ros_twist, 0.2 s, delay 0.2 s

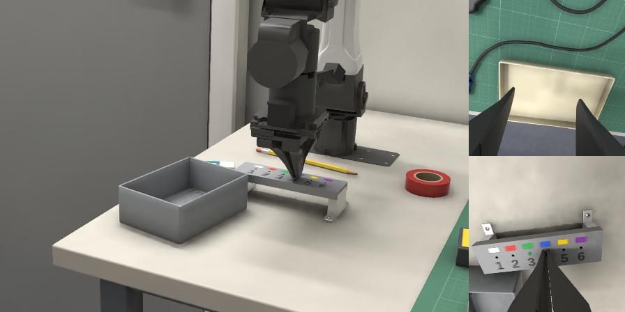R 301 -275 50, 0 0 -100, -7 100 0, 3. L 396 295 124, -1 0 -100, 1 100 0, 75. Camera 1211 55 413, -85 -40 -34, -43 90 3

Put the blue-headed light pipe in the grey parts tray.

right_twist: {linear: {x: 0.000, y: 0.000, z: 0.008}, angular: {x: 0.00, y: 0.00, z: 0.00}}
right_gripper: {position: 0.001}
left_twist: {linear: {x: 0.000, y: 0.000, z: 0.000}, angular: {x: 0.00, y: 0.00, z: 0.00}}
left_gripper: {position: 0.075}
